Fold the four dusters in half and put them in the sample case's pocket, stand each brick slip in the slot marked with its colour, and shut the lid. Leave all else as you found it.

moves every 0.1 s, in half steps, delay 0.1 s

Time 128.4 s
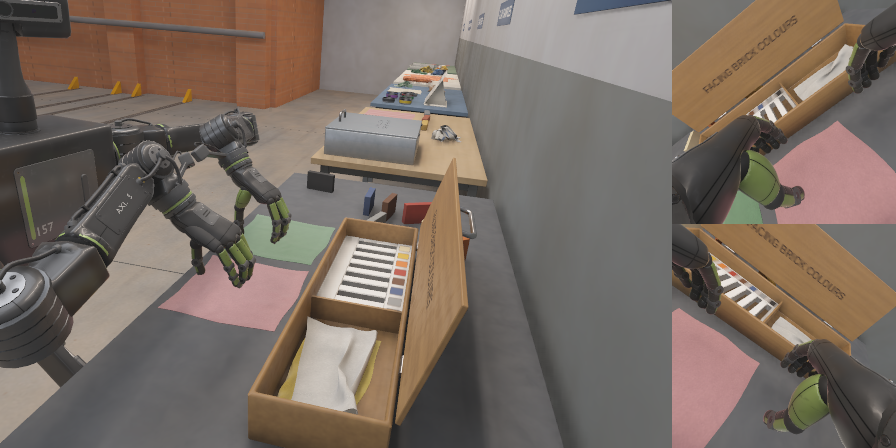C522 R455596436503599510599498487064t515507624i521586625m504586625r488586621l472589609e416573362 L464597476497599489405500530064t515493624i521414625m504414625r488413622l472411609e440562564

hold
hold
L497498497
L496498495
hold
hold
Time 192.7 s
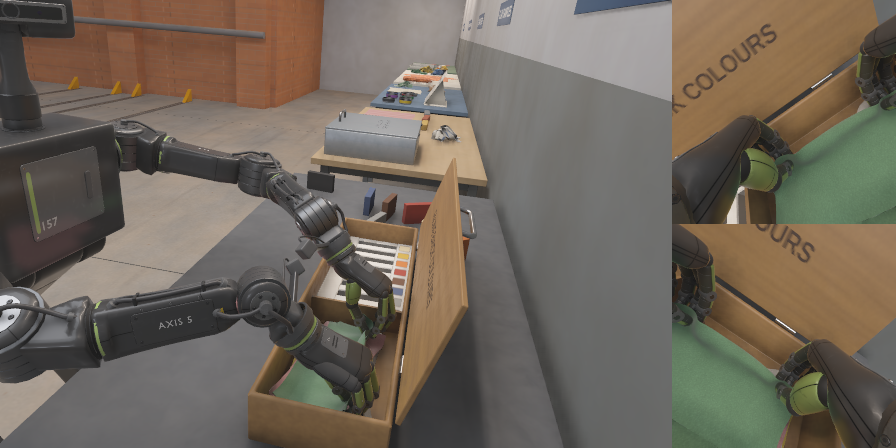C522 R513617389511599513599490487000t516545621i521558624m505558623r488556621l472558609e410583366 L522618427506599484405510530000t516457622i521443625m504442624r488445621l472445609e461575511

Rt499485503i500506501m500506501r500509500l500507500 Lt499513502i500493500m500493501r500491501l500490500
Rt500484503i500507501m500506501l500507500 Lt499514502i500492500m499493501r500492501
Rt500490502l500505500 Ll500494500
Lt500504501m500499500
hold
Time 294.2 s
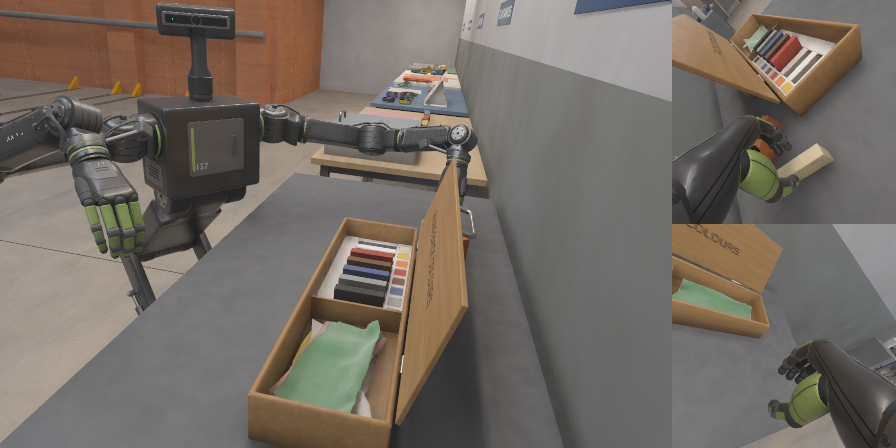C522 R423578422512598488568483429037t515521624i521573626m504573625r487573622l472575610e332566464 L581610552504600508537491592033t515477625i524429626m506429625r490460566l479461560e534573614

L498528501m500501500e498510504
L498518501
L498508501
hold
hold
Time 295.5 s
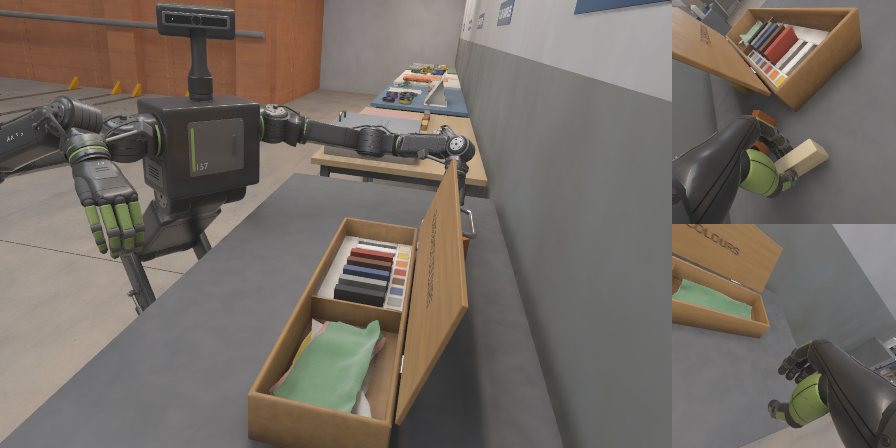C522 R422578422512598488568483429037t515521624i521573626m504573625r487573622l472575610e332566464 L581616552504600508537491593018t515471625i524438626m506438626r490460566l479461560e534576615

Lt500494498i499505498m500502499
Lt501484495i498509497m500505497r500500498l500499498
Lt503474491i498513496m500509495r500500497l501500497
Lt503473490i498514495m499511495
Lr500500497l501500497
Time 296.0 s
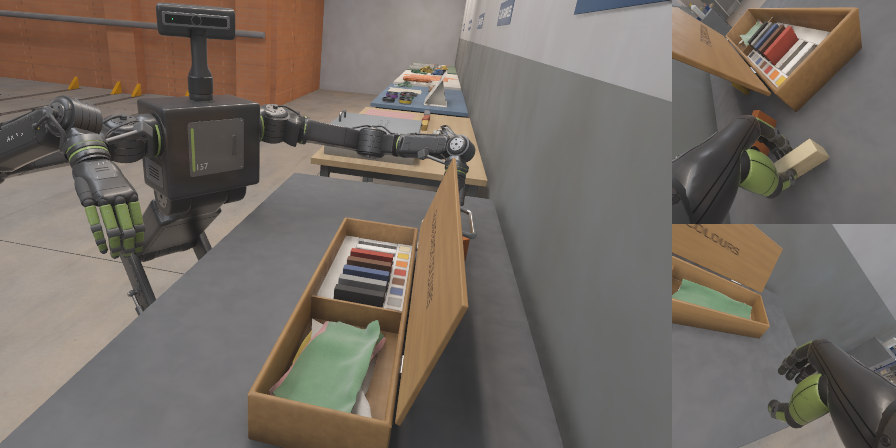C522 R423578422512598488568483429037t515521624i521573626m504573625r487573622l472575610e332566464 L581616552504600508537491593015t515469624i524439626m507439625r490460564l479461558e534576615

Lr500500497
Ll500500497
Lr500500497l500500498
hold
L498488501r500499497l500499498
L498472501
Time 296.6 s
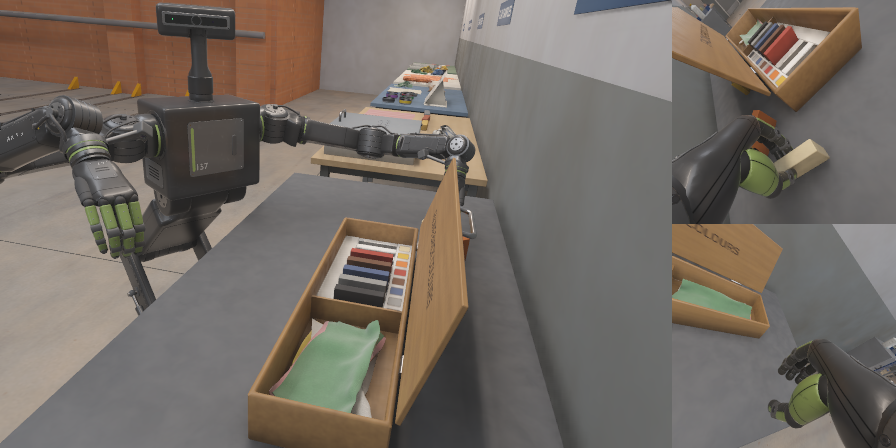C522 R422578422512598488568483429037t515521624i521573626m504573625r487573621l472575610e332566464 L581616553503600508537491593015t515469624i524439626m506439625r490460559l479461554e534576615

L497450500
L496432501t503475491r500499498l500499499
L490420501500498500500
L481418503
L462426509500496500500i497515495r499499499l500499499
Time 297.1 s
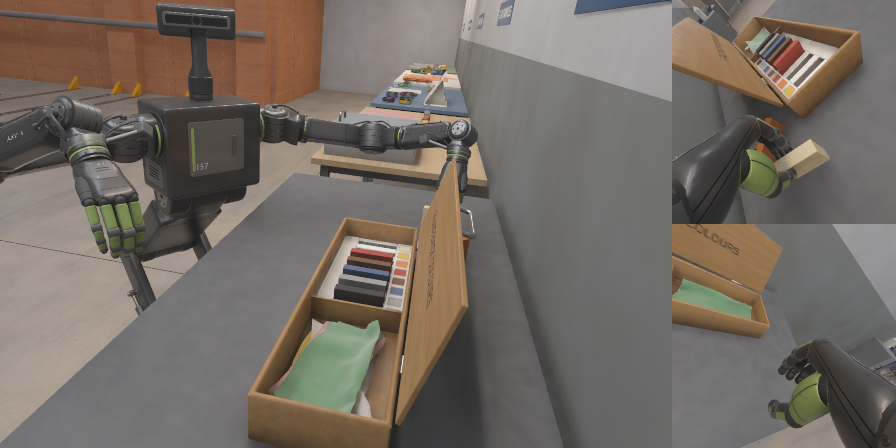C522 R423578422512598488568483429037t515521624i521573626m504573625r487573622l472575610e332566464 L580604553504600508536491593015t515469624i524439626m506439625r490459557l478459552e534571614

L438440514500494500500
L421456513500492500500
L415472505500492500500
L413486493498494501500e486500549
L415492481498494501500e489498536
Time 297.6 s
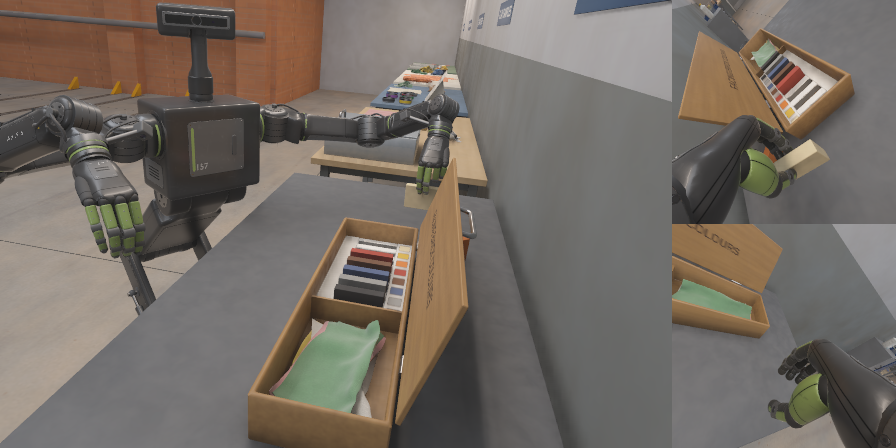C522 R422578422512598488568483429037t515521624i521573626m504573625r487573621l472575610e332566464 L564590555504600509531490595014t515469624i524439626m506439625r490458556l478458551e532569626

L419494467500494503500e495500515
L427496455500494503500e502504493
L435500440498494501500e508506475
L446504431500494500500e512506458
L457504429500494500500e514502446
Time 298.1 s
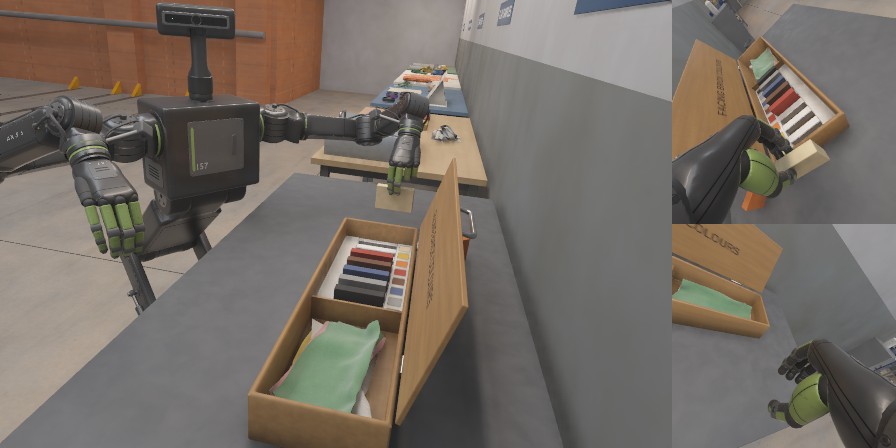C522 R422578422512598488568483429037t515521624i521573626m504573625r487573621l472575610e332566464 L544590545503600509526491596014t515468624i524439626m506439625r490458556l478458551e532569628

L467504434
L476506447498498501500
L483502462
L490502479
L496498493
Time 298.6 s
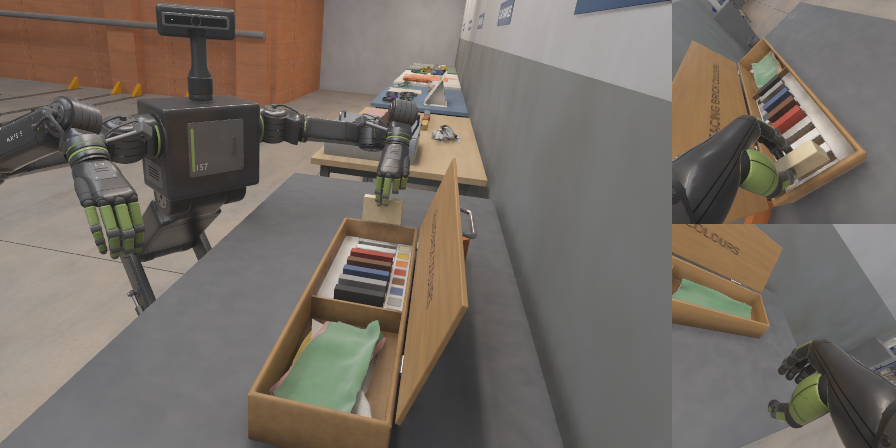C522 R422579422512598488568483429037t515521624i521573626m504573625r487573622l472575610e332566464 L536592529502600509523491597014t515468624i524439626m506439625r490458556l478458551e534571616

hold
hold
L498496501
L498498501
L498502501500498500500
L498506501
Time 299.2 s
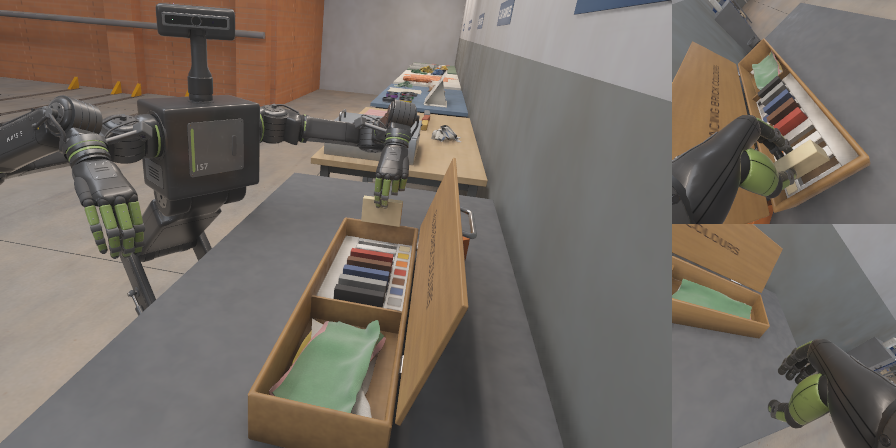C522 R422578422512598488568483429037t515521624i521573626m504573625r487573622l472575610e332566464 L535593528502600509523491597014t515468624i524439626m506439625r490458556l478458551e534571615

L498508501501498502500
L500508503501496502500
L500508503501498502500
L498508501
L498510501
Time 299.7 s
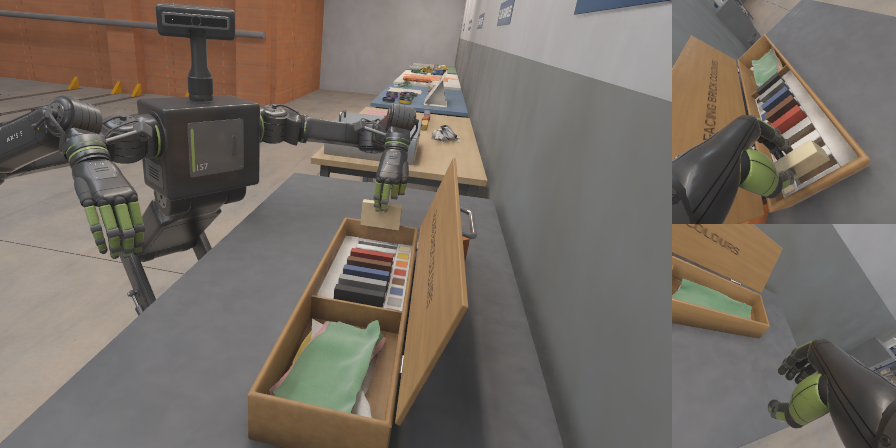C522 R422578422512598488568483429037t515521624i521573626m504573625r487573621l472575610e332566464 L535595528501600510520490597014t515468624i524439626m506439625r490458556l478458551e534572615

L498510501
L500508503
L500508503
L500508503
L498508501
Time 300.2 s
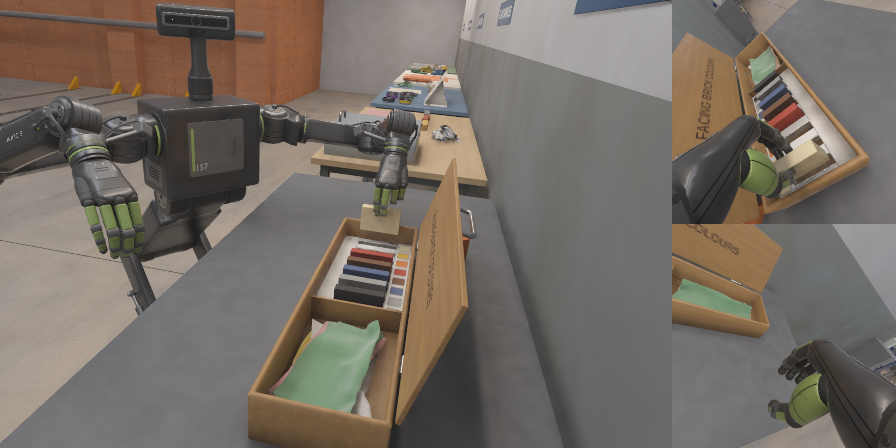C522 R422578422512598488568483429037t515521624i521573626m504573625r487573621l472575610e332566464 L535599528501600510521490597014t515468624i524439626m506439625r490458556l478458551e534573616

L498508501
L498508501
L500508503
L500508503
L498508501
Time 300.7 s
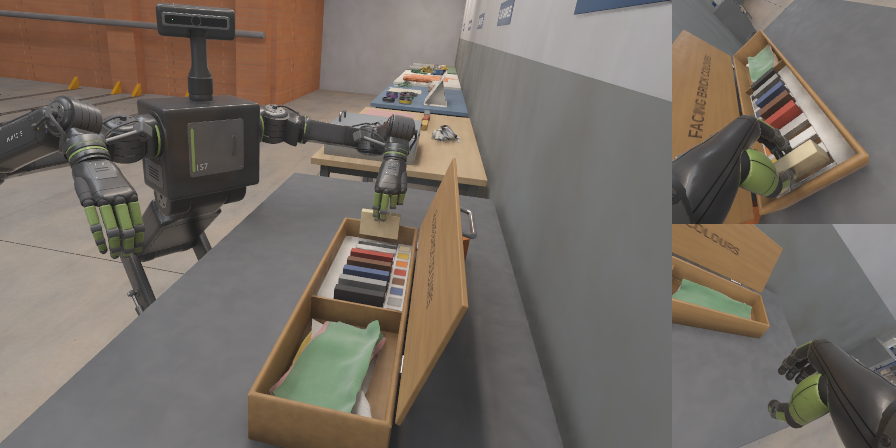C522 R422578422512598488568483429037t515521624i521573626m504573625r487573621l472575610e332566464 L535602528501600510521490597014t515468624i524439626m506439625r490458556l478458551e534574616

L498508501
L498508501
L498508501
L498508501
L501506502
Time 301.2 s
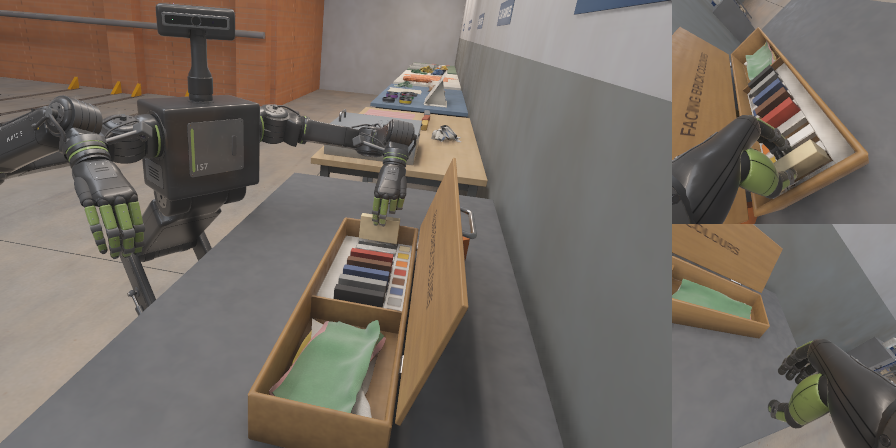C522 R422578422512598488568483429037t515521624i521573626m504573625r487573622l472575610e332566464 L535605528501600510521490597014t515468624i524439626m506439625r490458556l478458551e534576617

L500506503
L500508503
L498508501
L498506501
L498506501
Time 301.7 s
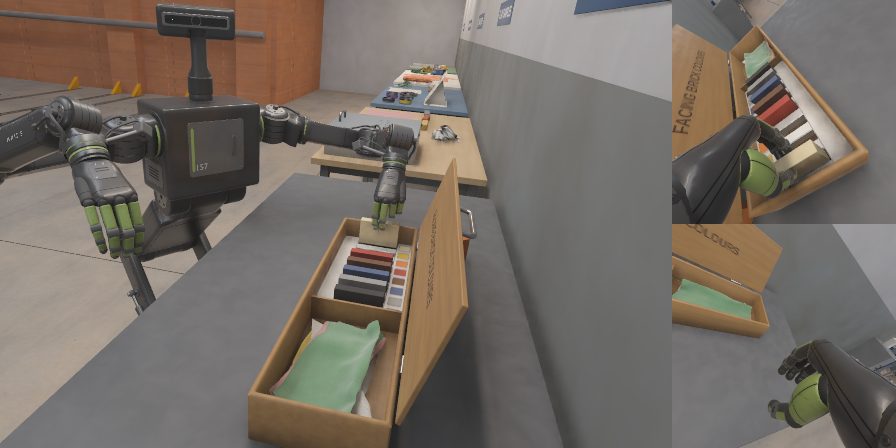C522 R422578422512598488568483429037t515521624i521573626m504573625r487573622l472575610e332566464 L535608528501600510521490597014t515468624i524439626m506439625r490458556l478458551e533577618

L500506503
L500508503
L500508503
L498508501
L498506501
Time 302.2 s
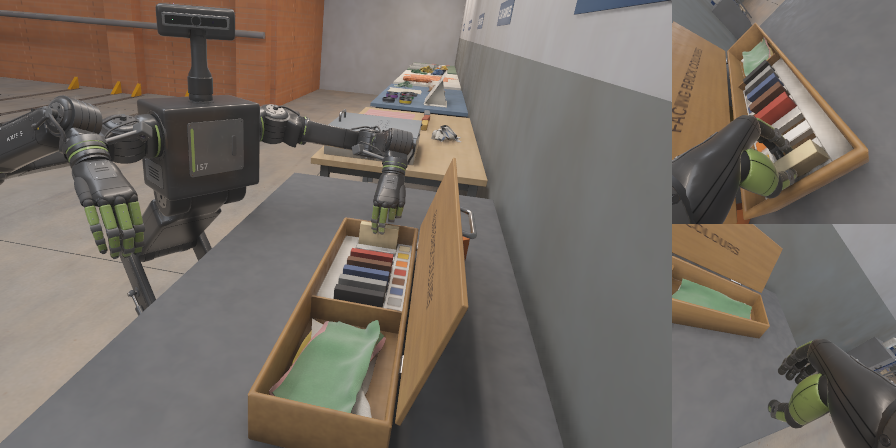C522 R422578422512598488568483429037t515521624i521573626m504573625r487573622l472575610e332566464 L535611528500600510521491597014t515468624i524439626m506439625r490458556l478458551e533578618

L498504501
hold
hold
hold
Lt502485496i498510497m500507497
Lt500497500i500502500m500501500
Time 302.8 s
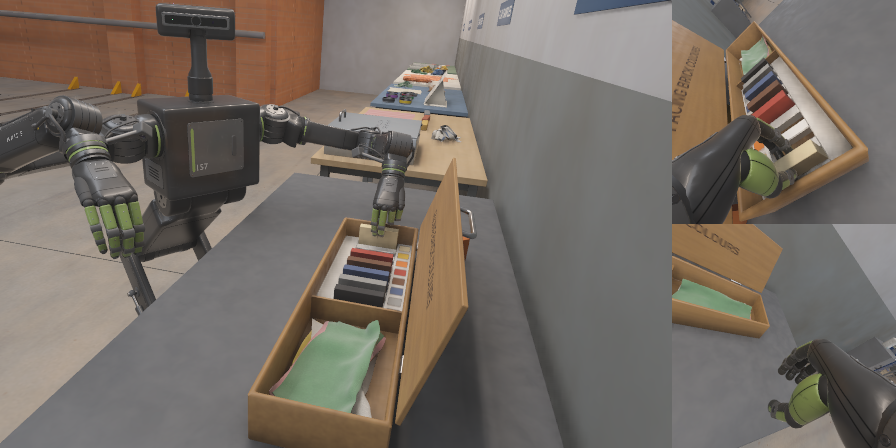C522 R422578422512598488568483429037t515521624i521573626m504573625r487573622l472575610e332566464 L535612528500600510521490597015t515469624i524439626m506439625r490458556l478458551e533578618

L500498500t500502500i500498500m500498500
Lt500503500i500496500m500496500
hold
hold
L500498503t500502500m500501500
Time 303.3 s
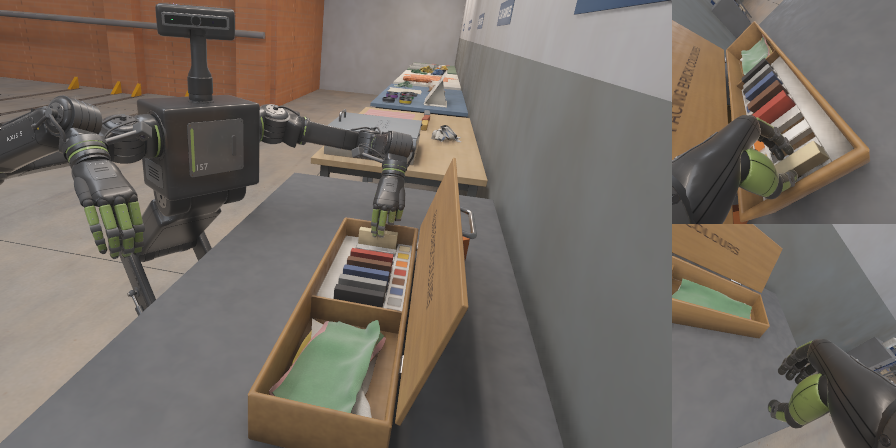C522 R422578422512598488568483429037t515521624i521573626m504573625r487573621l472575610e332566464 L535612527501600510521491597021t514471624i524435626m506435625r490458556l478458551e533578618

Lm500501500
Lt500503500
Lt500504500
Lm500499500
L500496503t500505500
L500490503t500505500i500499500
L500480503t500506500
L498470504t500507501i500496500m500498500r500502502l500501501
L497462503i500497499r500502506l501502505
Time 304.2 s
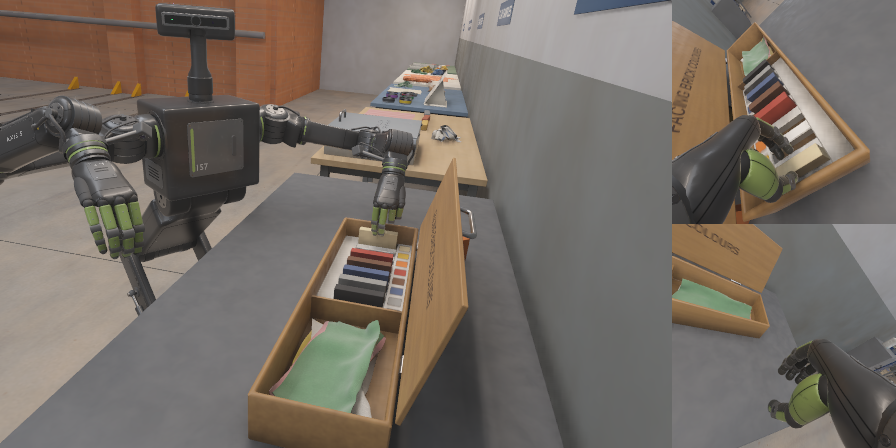C522 R422578422512598488568483429037t515521624i521573626m504573625r487573622l472575610e332566464 L535610527501600510521490597024t515474623i524434626m506435625r490458556l478458551e533578617

L498464501t500500501i500498499m500498500r500501505l500501504
L500478500t500497500i500500499r500500504l501502504
Lt501496500l501502503
Lr500500502l501501503
Lr500500502
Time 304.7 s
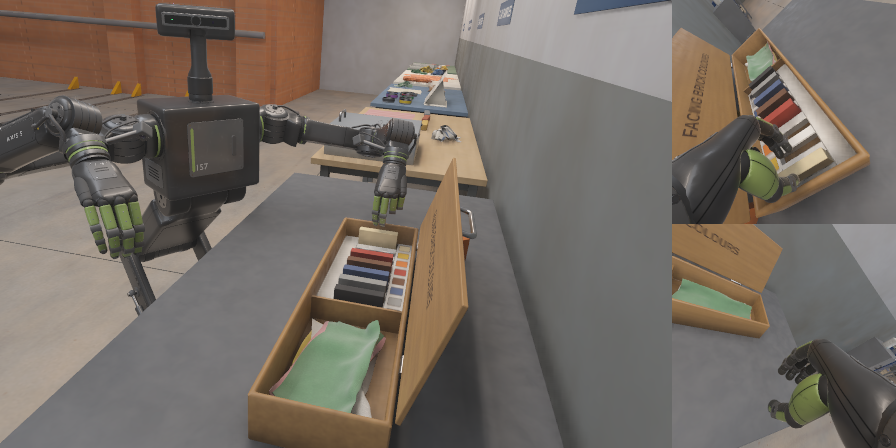C522 R422578422512598488568483429037t515521624i521573626m504573625r487573622l472575610e332566464 L535604527501600510521490597028t515476624i524432625m506433625r490460562l478461556e534576616

L501492510500498500500t500502500i500498500m500497500r500500502
L504474523497494500500r500500502l500500502
L512462542494488500500t500503500i500497500m500496500r500500502
L525466568493480498500r500500502e484476580
L533478585492476499500
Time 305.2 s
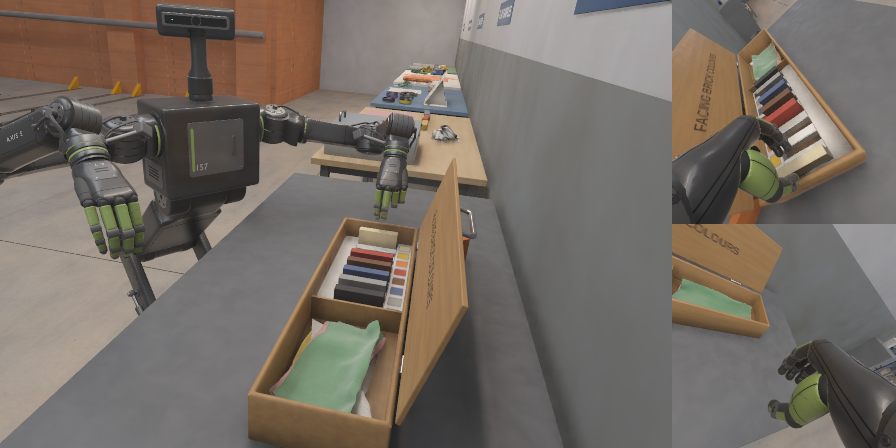C522 R422579422512598488568483429037t515521624i521573626m504573625r487573621l472575610e332566464 L536600532501600508516492598032t515477624i524430625m506430625r490460565l478461559e533574621

L545490583492472499500
L551498572496470501500
L559498560497470500500
L565500547497472500500
L571502536497474500500
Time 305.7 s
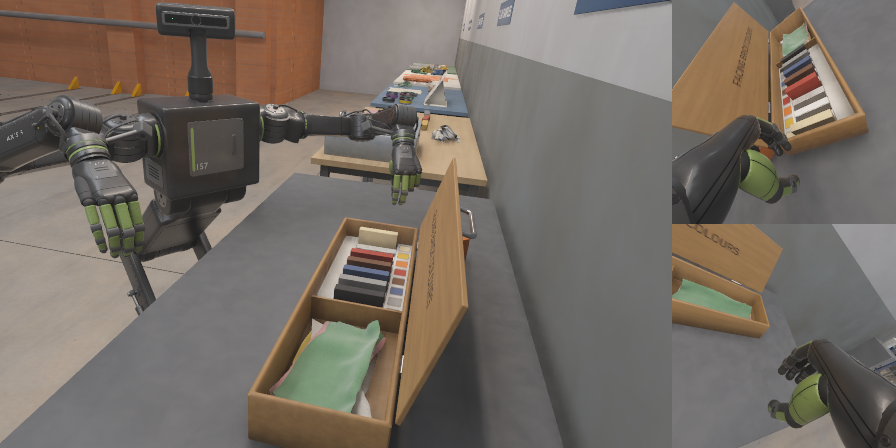C522 R422578422512598488568483429037t515521624i521573626m504573625r487573622l472575610e332566464 L548597551500600502491498600034t515478624i524429625m506428625r490460566l478461560e526569642

L578502526496474498500
L586504513496474498500
L589508502497476500500
L589510490499478498500
L584510475497480497500
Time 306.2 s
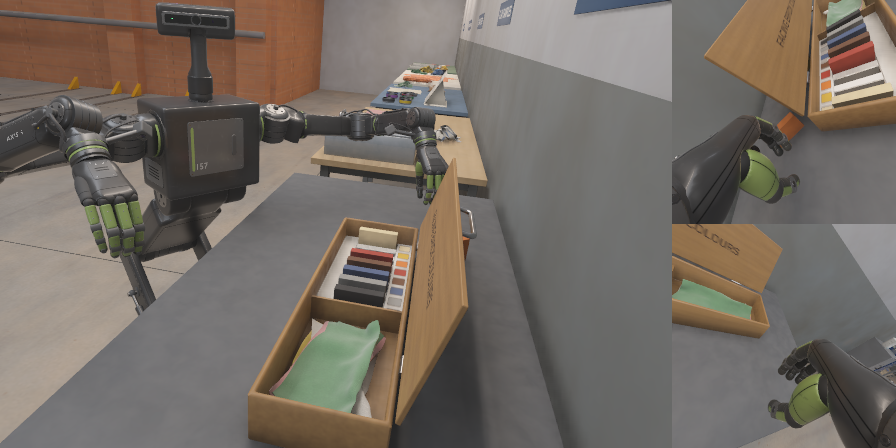C522 R422578422512598488568483429037t515521624i521573626m504573625r487573622l472575610e332566464 L570598556500600499467501594034t515478624i524429625m506428625r490460566l478461560e526570641

L580510461497480497500
L570510450497482497500e525508425
L550512444499488498500e519504431
L529510438500492497500e513502439
L508510435500496497500
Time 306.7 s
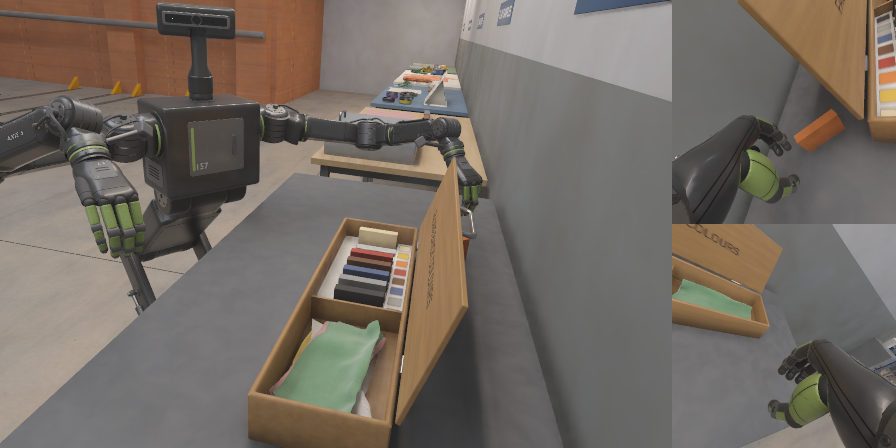C522 R423578422512598488568483429037t515521624i521573626m504573625r487573621l472575610e332566464 L590602545500600497452503588034t515478624i524429625m506428625r490460566l478461560e533573624

L495506436
L490504448
L490502464
hold
hold
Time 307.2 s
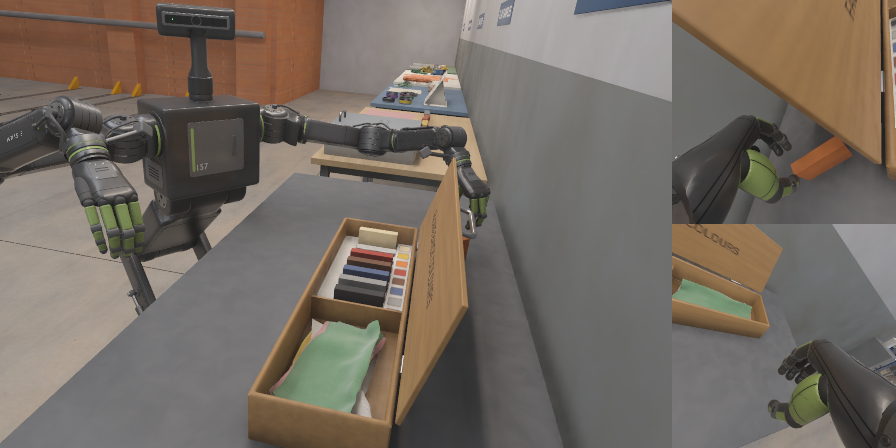C522 R422578422512598488568483429037t515521624i521573626m504573625r487573622l472575610e332566464 L590604531501600497451503587034t515478624i524429625m506428625r490460566l478461560e534573612

hold
L498498501
L497500500
L495506497
L492512494499500498500m500501500
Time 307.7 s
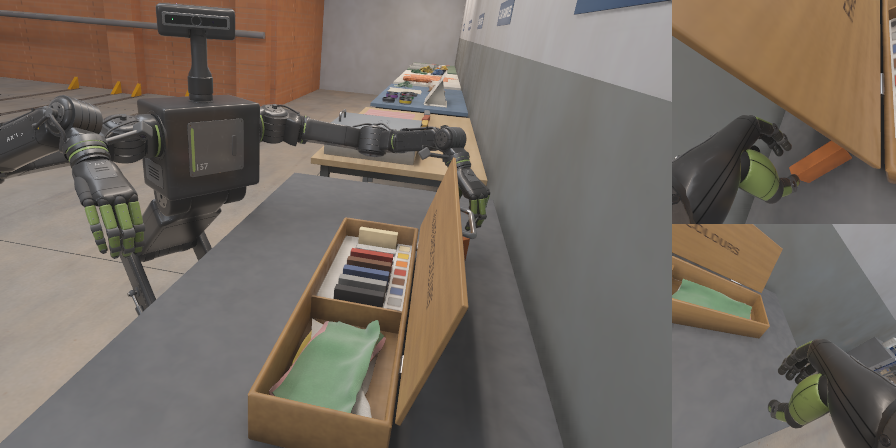C522 R422578422512598488568483429037t515521624i521573626m504573625r487573622l472575610e332566464 L590604530502600497451504587034t515478624i524429625m506428625r490460566l478461560e534574612

L489518491
L488524492497500500500
L487528490
L488528492499500498500t500498500m500501500
L488526495t500493499i500502500m500503499r500500498l501499498
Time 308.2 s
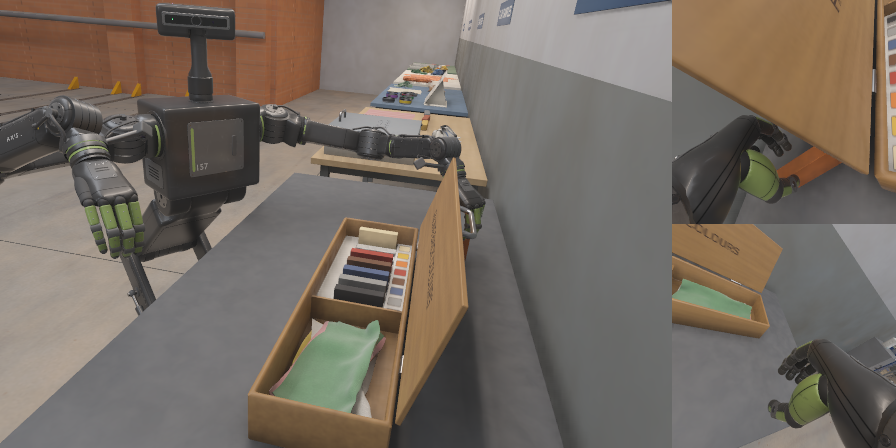C522 R422578422512598488568483429037t515521624i521573626m504573625r487573622l472575610e332566464 L587611528502600496451505587034t515478624i524429625m506429625r490460566l478461560e534576613

L490524498t500498500i500501500m500501500r501500500l501500500
L493516498t500501500
L494510500r500500501l500500501
hold
hold
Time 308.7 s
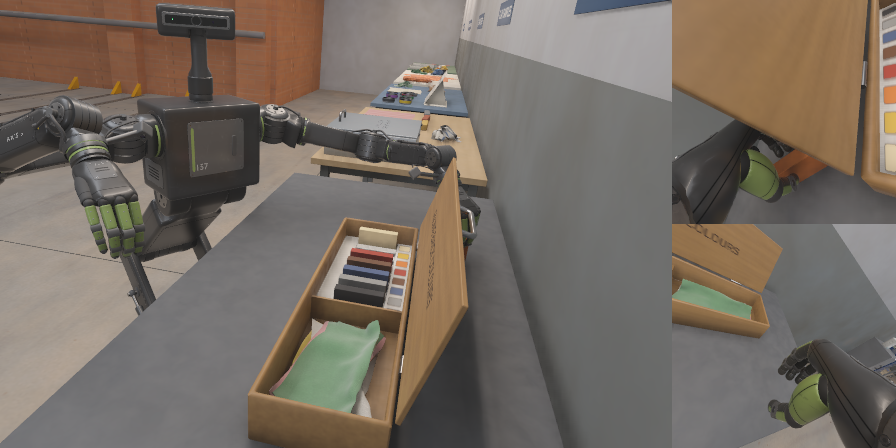C522 R422578422512598488568483429037t515521624i521573626m504573625r487573622l472575610e332566464 L585616526503600495451505587031t515476624i524430625m506430625r490460566l479461560e533579613

Lt500499500i500501500m500501500
Lt500496500m500502500l500500499
Lt500498500i500502500l501500500
Lt500496500i500504500m500505500l501500500
Lt500496500i500504500m500505500
Li500504500m500505500
Lt500496500i500504500m500505500
Lt500496500i500504500m500505500
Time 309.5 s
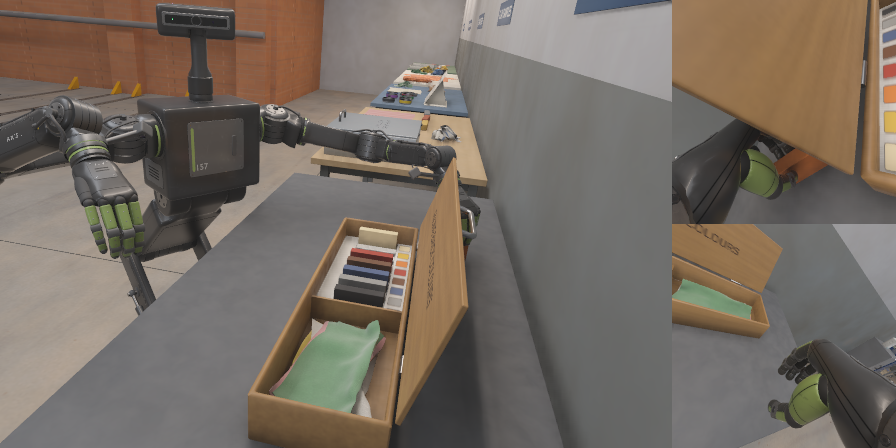C522 R422578422512598488568483429037t515521624i521573626m504573625r487573621l472575610e332566464 L585616527503600495451505587020t515471624i524435625m506437626r490460566l479461560e533579613

Lt500499500i500504500m501500500
Lt500501500i500505500
Lt500491498i500503499m500505498r500500499l500500499
Lt502481494i499507497m499510496r500500497l500500498
Lt503472489i498510495m499514494l500500497
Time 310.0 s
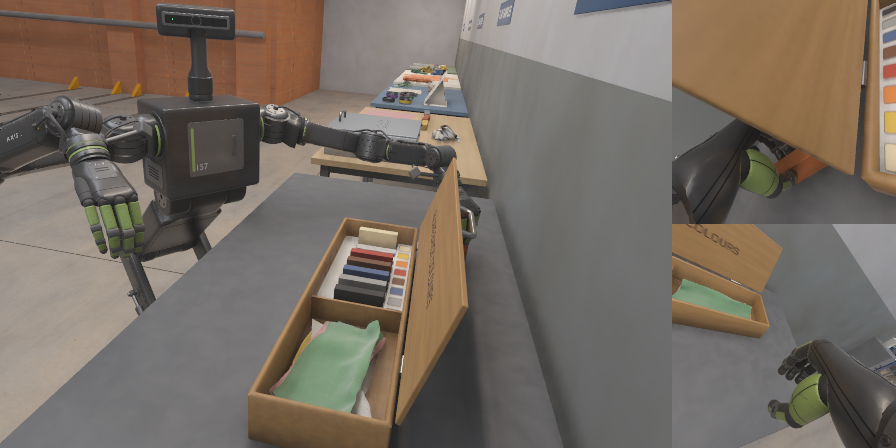C522 R422578422512598488568483429037t515521624i521573626m504573625r487573621l472575610e332566464 L585616527503600495451505587016t515470625i524438626m506438625r490460565l479461559e533579613

Lt503474490i498511496r500500497
Li498512496r500500497l501500497
Lm499514494r500500497
Lr500500497l501499498
Lr500500497l500500498
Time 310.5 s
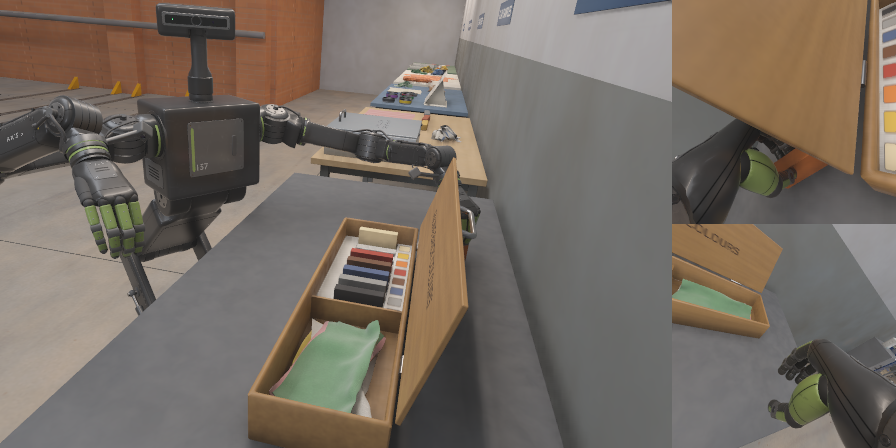C522 R422578422512598488568483429037t515521624i521573626m504573625r487573621l472575610e332566464 L585616527503600495451505587014t515468624i524438625m506439625r490460561l479461555e533579613

L500486503
L502472506r500499497l500500498
L509460526
L515456551500502500500
L515452569500504500500r499499499l500499499
